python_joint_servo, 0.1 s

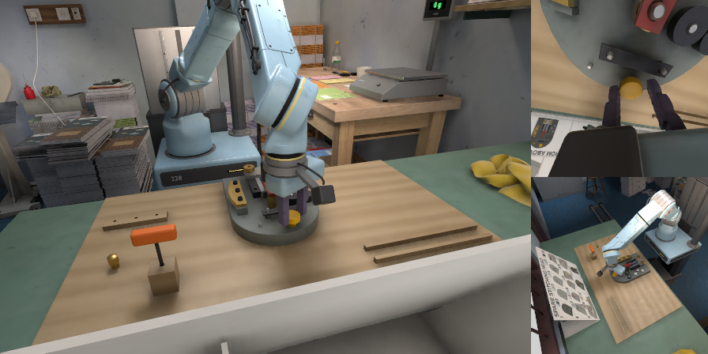R joints -32 47 -25 88 8 60 133, 613 165 63, 0 0 -100, -50 87 0, 35. Torso joints 506. Camera 1021 46 349, -88 19 -44, 23 97 -4
arm.servo_j([-0.563, 0.812, -0.445, 1.533, 0.134, 1.042, 2.318])
arm.gripper.move(0.035)
torso.move(0.506)

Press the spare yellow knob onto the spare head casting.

arm.servo_j([-0.558, 0.788, -0.454, 1.527, 0.113, 1.076, 2.304])
